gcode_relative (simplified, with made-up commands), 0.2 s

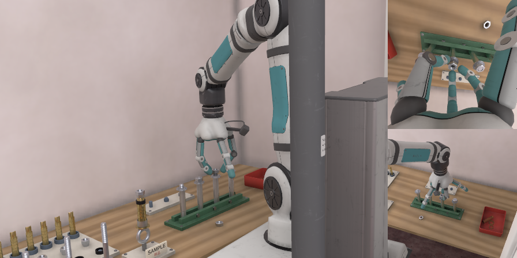R 430 -190 941, 0 0 -100, 74 67 0, 26, tips 0 -21 147, 112 -36 130, 12 17 146, -13 17 147, -112 -37 129. Camera -417 850 1337, 65 -73 -20, -76 -65 -5

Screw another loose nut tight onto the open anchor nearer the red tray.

G91 G1 X-0.2 Y0.3 Z-0.5 A0.0 B0.0 C22.7 S26.3
